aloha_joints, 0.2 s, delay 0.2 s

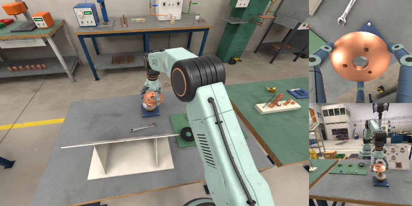R joints -9 43 66 -2 65 -5, 610 99 996, -1 -1 -100, 97 26 -1, 121, tips 0 -69 148, 59 34 147, -59 34 147. Torso joints 299. Base. Camera 50 196 1551, 67 -13 -73, -18 -98 0
[-0.164, 0.752, 1.159, -0.032, 1.132, -0.084, 0.85, 0.000, -0.069, 0.148, 0.059, 0.034, 0.147, -0.059, 0.034, 0.147, 0.299, 0.000, 0.000, 0.000]

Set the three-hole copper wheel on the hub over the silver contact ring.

[-0.189, 0.824, 1.059, -0.024, 1.153, -0.112, 0.75, 0.000, -0.031, 0.147, 0.009, 0.005, 0.139, -0.008, 0.005, 0.139, 0.299, 0.000, 0.000, 0.000]
